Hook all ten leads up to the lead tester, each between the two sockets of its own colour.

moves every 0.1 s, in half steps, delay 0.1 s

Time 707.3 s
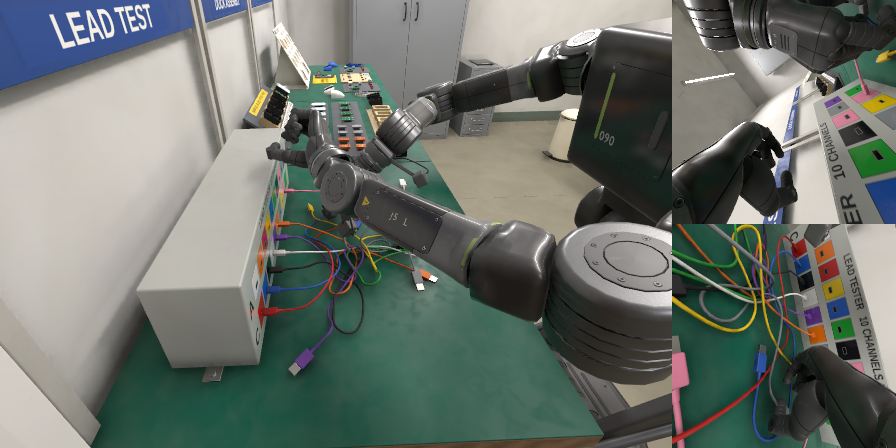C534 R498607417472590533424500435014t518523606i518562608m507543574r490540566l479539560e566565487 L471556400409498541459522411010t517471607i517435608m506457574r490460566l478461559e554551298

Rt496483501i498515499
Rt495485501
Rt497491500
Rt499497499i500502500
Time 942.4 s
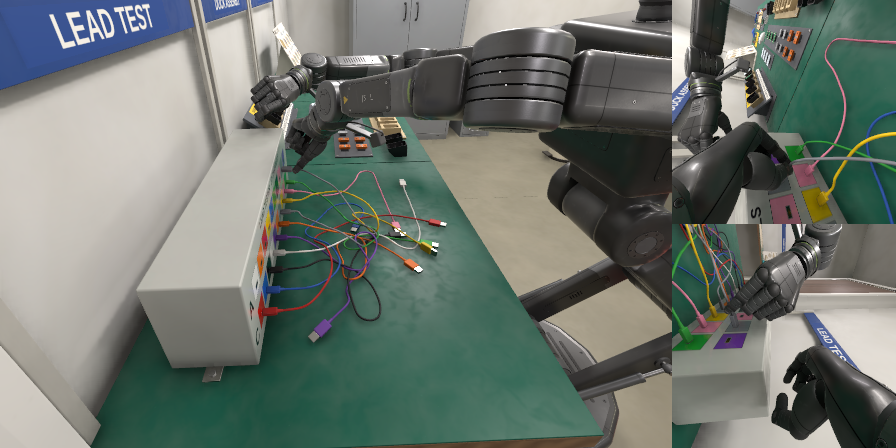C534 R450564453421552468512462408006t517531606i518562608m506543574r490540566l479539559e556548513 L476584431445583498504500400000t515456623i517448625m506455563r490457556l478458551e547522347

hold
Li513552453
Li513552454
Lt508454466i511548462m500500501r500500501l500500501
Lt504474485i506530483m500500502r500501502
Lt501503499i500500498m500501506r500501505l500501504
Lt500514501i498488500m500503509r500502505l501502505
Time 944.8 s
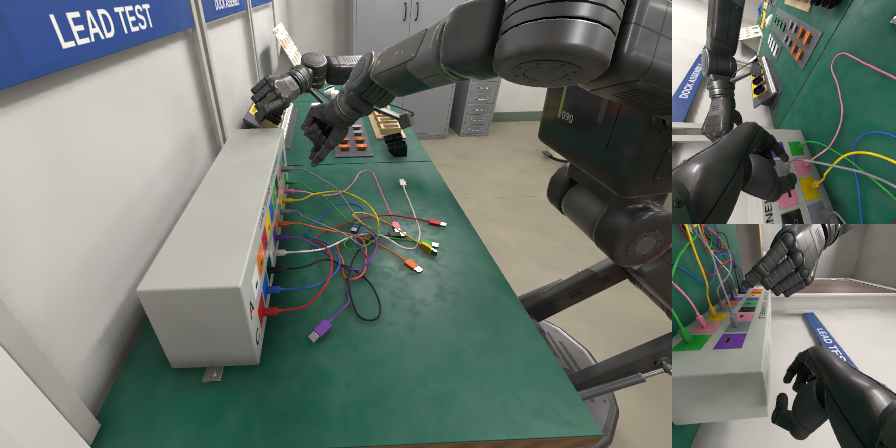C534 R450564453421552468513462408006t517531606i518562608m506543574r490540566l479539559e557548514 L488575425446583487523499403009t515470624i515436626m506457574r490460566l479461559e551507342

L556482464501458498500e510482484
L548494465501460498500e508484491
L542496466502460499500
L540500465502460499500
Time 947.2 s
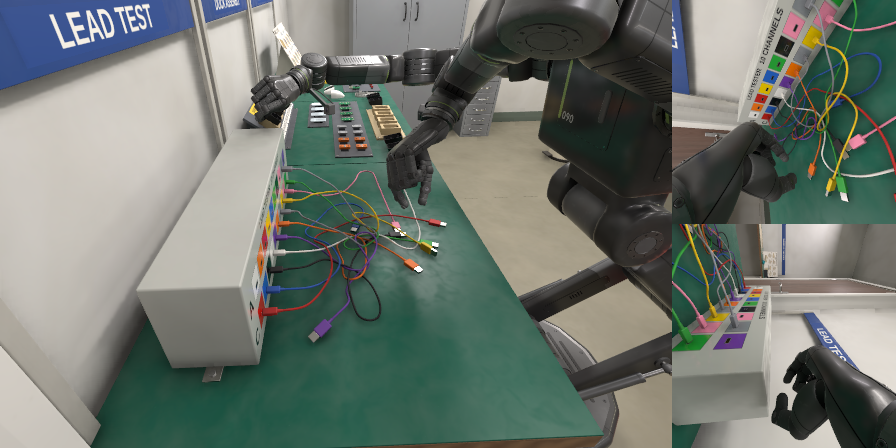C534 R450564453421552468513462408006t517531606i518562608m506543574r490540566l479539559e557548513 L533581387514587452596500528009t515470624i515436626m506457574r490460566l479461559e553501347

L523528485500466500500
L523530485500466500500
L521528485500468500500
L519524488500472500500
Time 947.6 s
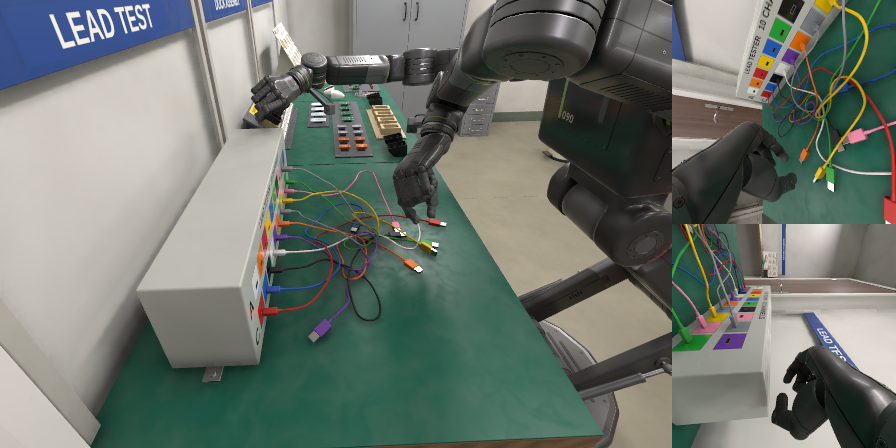C534 R450564453421552468513462408006t517531606i518562608m506543574r490540566l479539559e557548513 L538587385525587456587500549009t515470624i515436626m506457574r490460566l479461559e550507348

L515516489500480500500
L510510493500488500500
L505502496500494500500
hold
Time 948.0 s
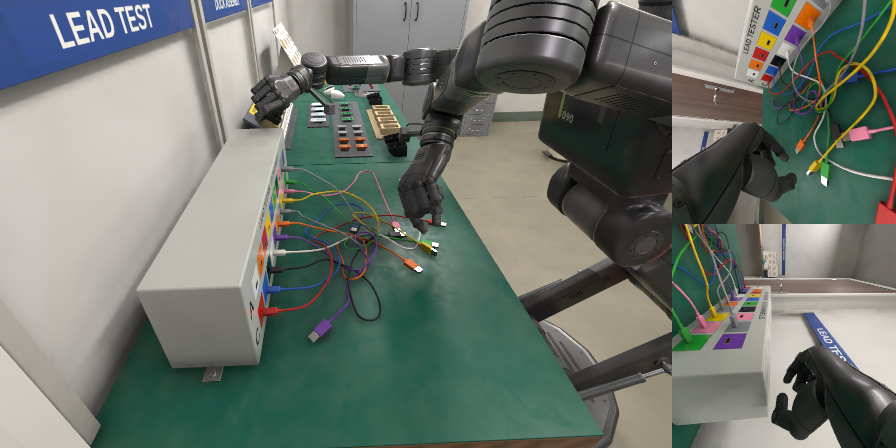C534 R450564453421552468513462408006t517531606i518562608m506543574r490540566l479539559e557548513 L540590383530586460580500560009t515470624i515436626m506457574r490460566l479461559e549511349

L502498499
hold
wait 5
L501520498t500499500i500501500e497506505
L501538498500502500500
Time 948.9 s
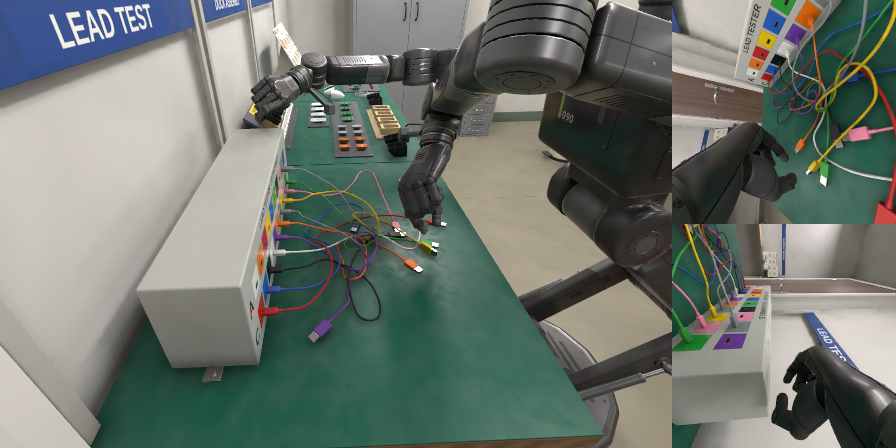C534 R450564453421552468513462408006t517531606i518562608m506543574r490540566l479539559e557548513 L540591384530586460580500560009t515470624i515436626m506457574r490460566l479461559e549511349

L503546497
L503538497500502500500
L503530497
L501522498
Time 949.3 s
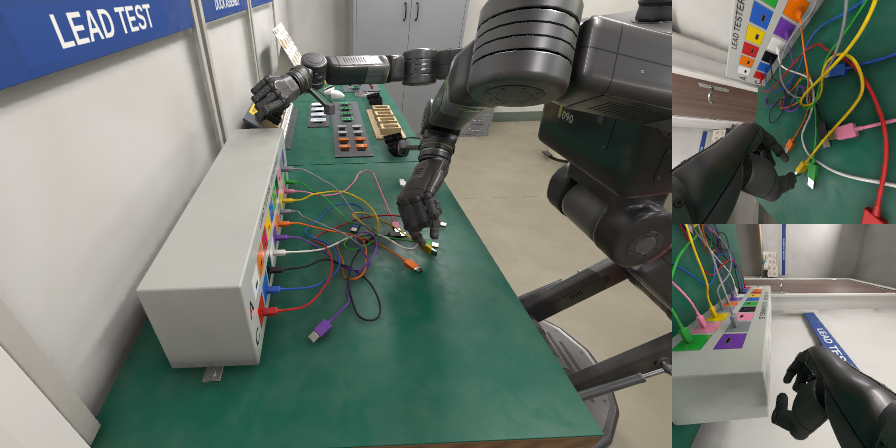C534 R450564453421552468513462408006t517531606i518562608m506543574r490540566l479539559e557548513 L540599383530586459580500560007t515469624i515437626m506457574r490460566l479461559e548515351

L501518498
L501516498
L501510498
L502504499
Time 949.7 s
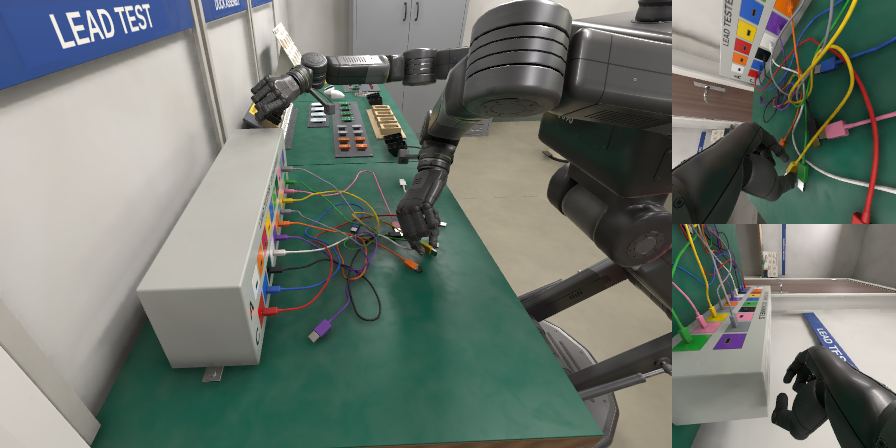C534 R450564453421552468513462408006t517531606i518562608m506543574r490540566l479539559e557548514 L540603383530586459580500559007t515469624i515437626m506457574r490460566l479461559e547518351

Lt501501500
hold
hold
Lt501497501i500506500
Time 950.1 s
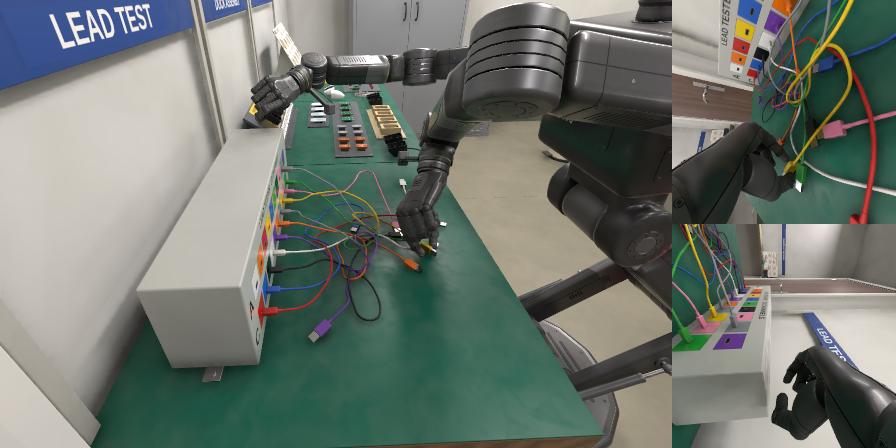C534 R450564453421552468513463408006t517531606i518562608m506543574r490540566l479539559e557548513 L540604383530586459580500559006t514468624i515437626m506457574r490460566l479461559e547519351

L502500501
Lt502496500i501507499
Lt502494500i501507500
Lt501495500
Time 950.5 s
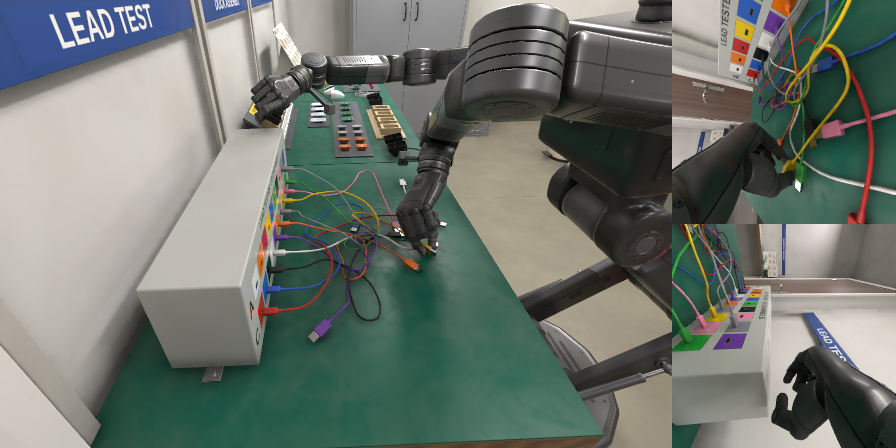C534 R450564453421552468513462408006t517531606i518562608m506543574r490540566l479539559e557548513 L540604383530586459580500559000t514465625i516443626m506457574r490460566l479461559e547519352

Lt501495498i501505498
Lt502486494i503513493m500500498r500500498l500500498
L503498497m500500497r500500497l501500497
L504488499t501490497i501510496m500500497r500500497
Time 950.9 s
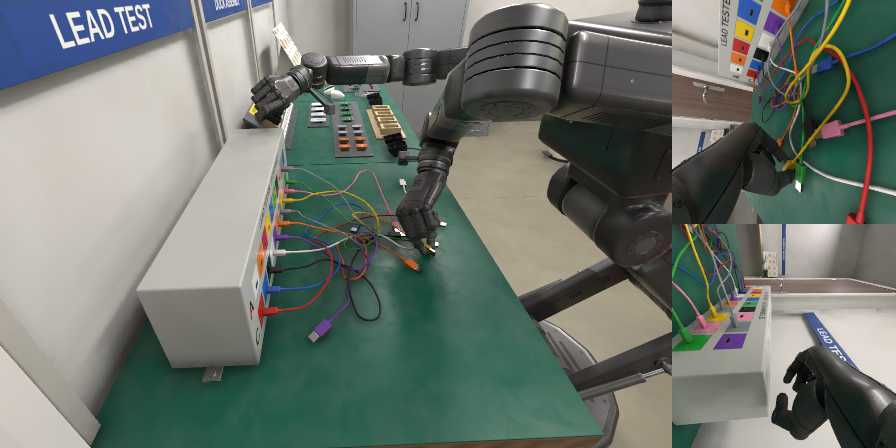C534 R450564453421552468513462408006t517531606i518562608m506543574r490540566l479539559e557548513 L540604384530586459580500559000t515463624i517445626m506457573r490460566l479461559e547519352

L502476499m500500497r500500497l501499497
L499460496500502500500m500500497r500500497
L498454492502504499500t502490497m500500497r500500497l500500498
L498462486502510493500m500500497r500500497l500500498
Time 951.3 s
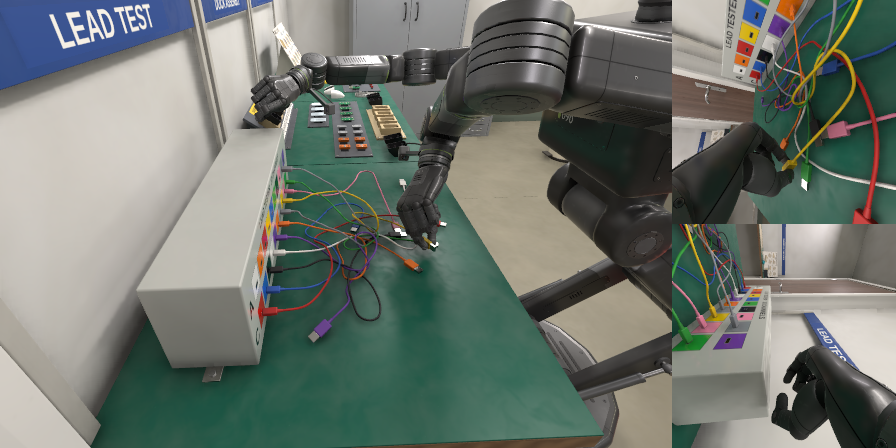C534 R450564453421552468513462408006t517531606i518562608m506543574r490540566l479539559e557548514 L540600383530586459581500559000t514463624i516445625m507457569r490460562l479460555e548516351

L497476478503520489500
L498490471504526484500m500500497r500499497l500499498
L499496469505528482500e511486459
L500500471505528482500
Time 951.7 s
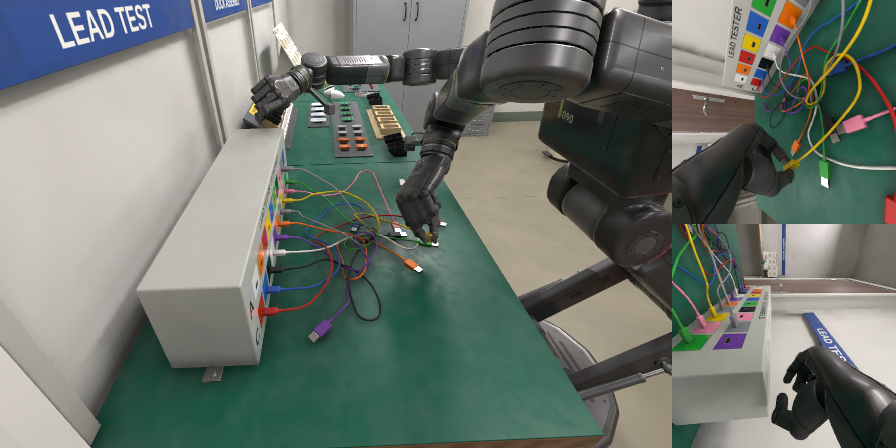C534 R450564453421552468513462408006t517531606i518562608m506543574r490540566l479539559e557548514 L540595380531585457587493549000t514463624i516445625m507457566r491460558l479460553e549512344

L500500471505530482500m500499498r499499499l500499499
L500500471506530484500
L499500469505530482500
L499502469505528482500m500499499r500498499
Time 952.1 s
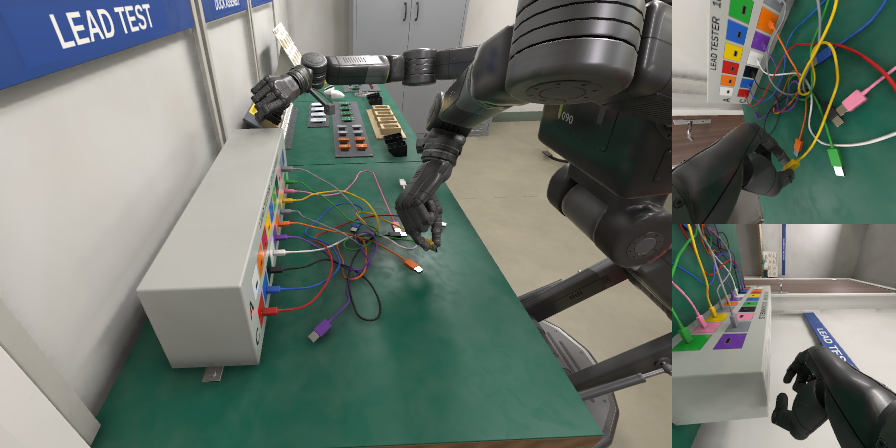C534 R450564453421552468513462408006t517531606i518562608m506543574r490540566l479539559e557548514 L539595374532582454593480530000t514463624i516445625m507456564r490459557l478459551e552510335

L500502471505528482500
L500502471507528481500
L500500471507528481500
L500500471506528484500
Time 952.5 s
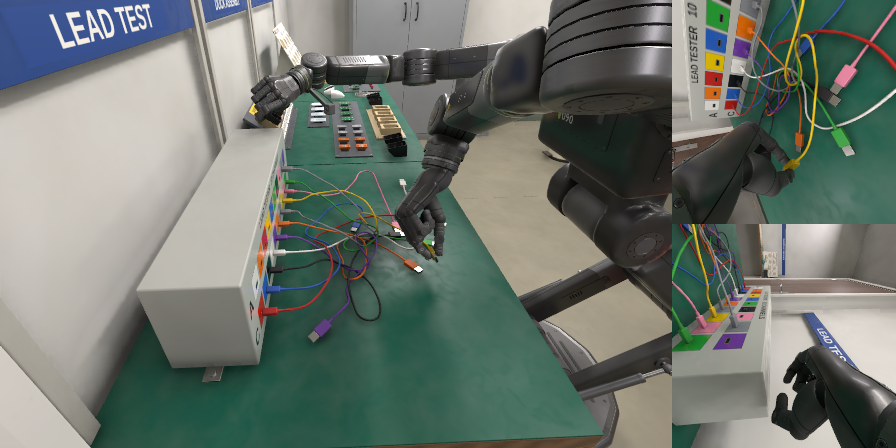C534 R450564453421552468513462408006t517531606i518562608m506543574r490540566l479539559e557548514 L539595369533580450594469513000t515463624i516445625m507455563r490457556l478458551e555510325

L501500475504526486500e517498468
L501504481502520487500e512496478
L498506486502514487500
L499510490501510489500
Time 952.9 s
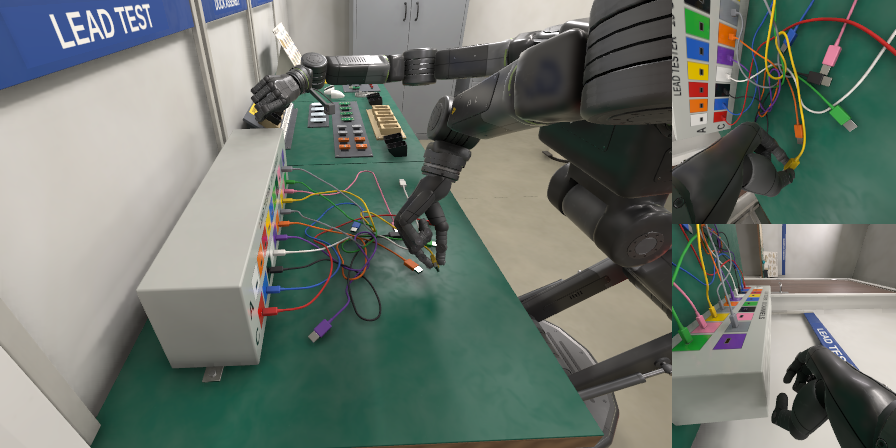C534 R450564453421552468513463408006t517531606i518562608m506543574r490540566l479539559e557548514 L538596363533578447590457494000t515463624i516445625m507455563r490457556l478459551e559510318

L500512492499506490500
L499514496499504490500
L499516496498504488500
L499516496498506488500t500490497
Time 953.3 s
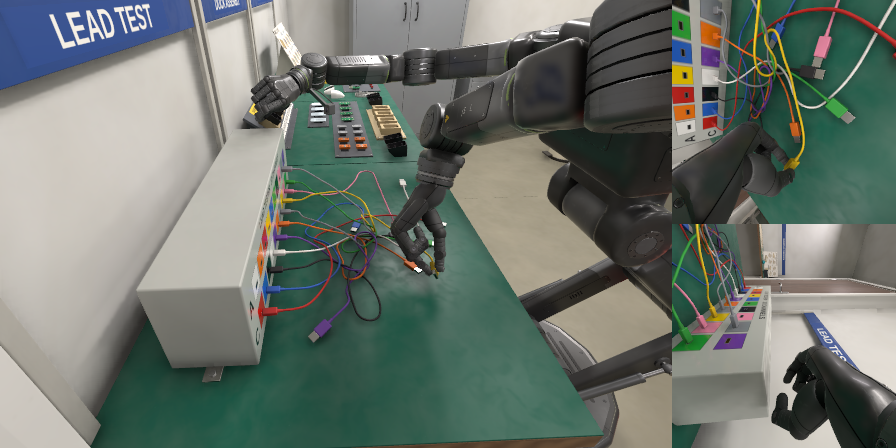C534 R450564453421552468513463408006t517531606i518562608m506543574r490540566l479539559e557548513 L538598362536575445586450489000t515463624i516445625m507455563r490457556l478459551e558512317

L499516496498506488500
L499516496499504490500
L499514496500504492500
hold
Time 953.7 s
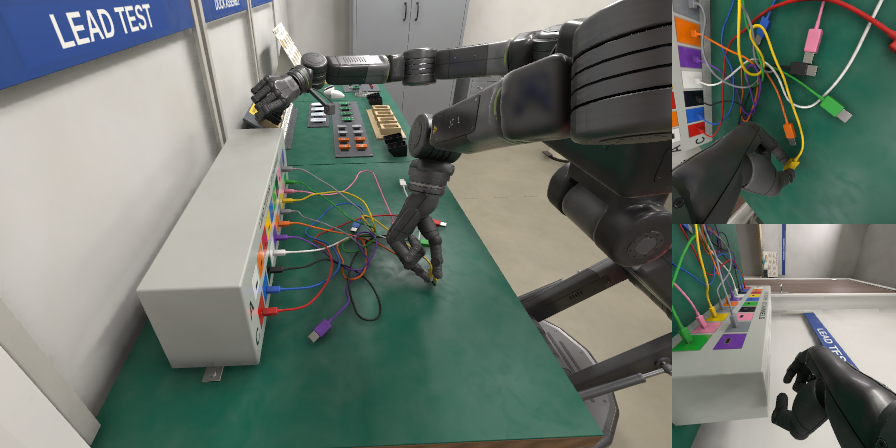C534 R450564453421552468513463408006t517531606i518562608m506543574r490540566l479539559e557548513 L537602361540571443581443487000t515463624i516445625m507455563r490457556l478459551e557514319

L501502498499502498500
hold
hold
L502498499
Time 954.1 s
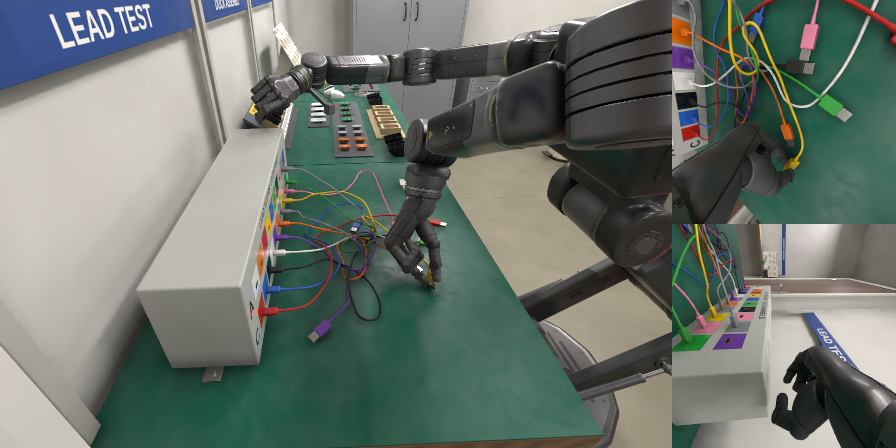C534 R450564453421552468513463408006t517531606i518562608m506543574r490540566l479539559e557548513 L537603361541570442580441486000t515463624i516445625m507455563r490457556l478459551e557515319

Lt499490497i502511496
hold
Lt500495498i501506498
Lt501500500i499500500
